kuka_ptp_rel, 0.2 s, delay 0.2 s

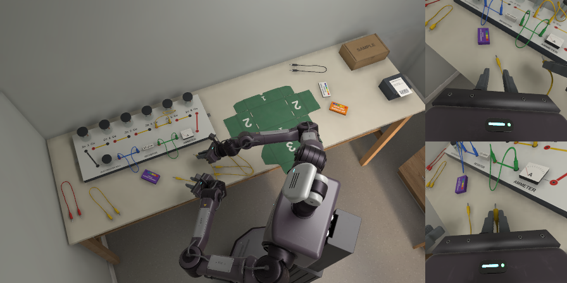R joints 4 51 -26 107 -21 -34 -101, 557 -243 937, 72 18 -67, 1 -97 -25, 10. L joints 64 13 -98 92 -31 -66 -58, 536 -87 958, 75 -13 -65, -17 -98 0, 30. Torso joints 838. Base. Camera 189 442 2612, 18 -42 -89, -92 -39 0

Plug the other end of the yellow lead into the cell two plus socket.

R: PTP_REL {A1 -0.05, A2 0.08, A3 0.06, A4 -0.06, A5 -0.02, A6 0.17, A7 0.05}
R: GRIP(0.0)
L: PTP_REL {A1 0.05, A2 -0.87, A3 -1.88, A4 -1.57, A5 1.80, A6 0.79, A7 0.01}
